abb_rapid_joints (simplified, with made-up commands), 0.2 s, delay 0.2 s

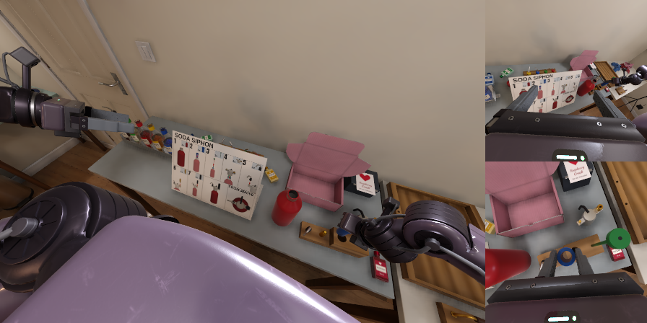R joints 71 57 -87 129 -76 -42 -21, 428 -189 182, 45 -2 -89, -6 -100 -1, 36. L joints 102 145 -64 125 -75 53 -98, 252 441 475, 71 -47 -53, -33 -88 33, 110. Torso joints 840. Base. Camera 118 38 725, 54 31 -79, 49 -87 0
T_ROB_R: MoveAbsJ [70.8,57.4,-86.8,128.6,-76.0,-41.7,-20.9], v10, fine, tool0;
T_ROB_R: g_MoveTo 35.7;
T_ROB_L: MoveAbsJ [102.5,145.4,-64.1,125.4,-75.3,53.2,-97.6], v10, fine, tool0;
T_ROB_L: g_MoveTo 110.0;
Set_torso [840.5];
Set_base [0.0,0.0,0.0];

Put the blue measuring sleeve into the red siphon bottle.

T_ROB_R: MoveAbsJ [93.8,47.3,-97.5,134.5,-73.7,-26.3,-24.7], v500, fine, tool0;
T_ROB_R: g_MoveTo 29.2;
T_ROB_L: MoveAbsJ [102.3,145.3,-63.7,125.3,-75.3,53.4,-97.4], v20, fine, tool0;
Set_torso [838.8];
